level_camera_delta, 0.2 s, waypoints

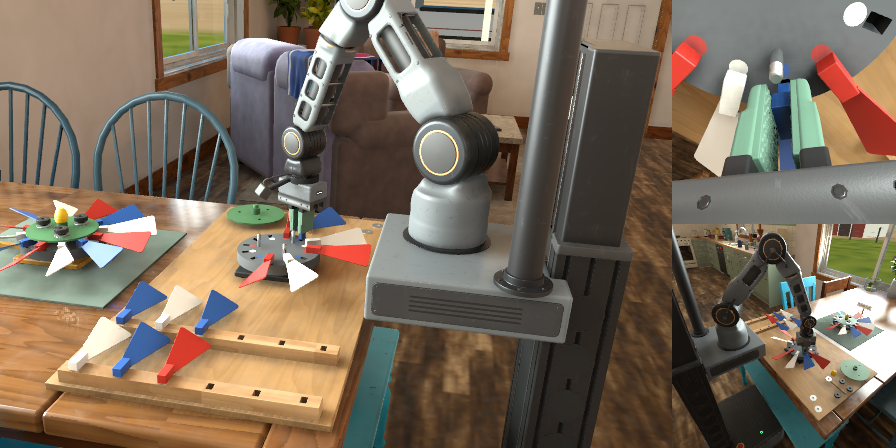R -55 501 1326, -1 100 0, -76 -1 65, 13. Base. Camera 1353, 1 35 94, 100 -4 0

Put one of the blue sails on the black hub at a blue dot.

R500506500500500500487 B500500500
